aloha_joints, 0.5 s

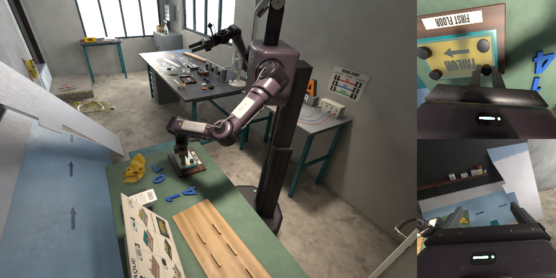R joints -12 58 61 144 -73 -9 -73, 451 -312 588, 93 23 -29, 23 -97 -2, 110. L joints 44 29 -62 72 -77 -37 134, 480 158 70, 0 0 -100, -25 97 0, 24. Torso joints 888. Base. Camera 334 1091 878, 0 -82 -57, -100 -2 2
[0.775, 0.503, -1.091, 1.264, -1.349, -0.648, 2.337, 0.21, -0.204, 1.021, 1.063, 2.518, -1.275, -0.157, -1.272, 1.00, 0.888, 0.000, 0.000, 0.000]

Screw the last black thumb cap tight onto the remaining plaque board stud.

[0.861, 0.520, -1.238, 1.267, -1.302, -0.551, 1.578, 0.13, -0.205, 1.022, 1.060, 2.516, -1.272, -0.159, -1.274, 1.00, 0.888, 0.000, 0.000, 0.000]
